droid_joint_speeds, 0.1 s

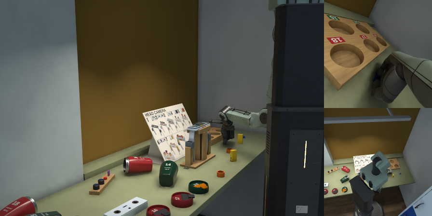R joints -32 6 85 -32 -66 54, 576 204 784, 6 -2 -100, 96 -28 6, 9, tips 22 35 129, 24 73 131, 8 52 89, -13 48 80. Torso joints 720. Base. Camera -1406 485 1327, 99 6 -16, 6 -100 -1

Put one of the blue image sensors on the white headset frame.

[0.00, -0.01, 0.07, 0.02, -0.06, -0.04, 1.00, -0.001, 0.027, -0.011, 0.000, -0.033, -0.010, 0.000, 0.000, -0.020, 0.000, 0.000, -0.020, 0.000, 0.000, 0.000, 0.00]
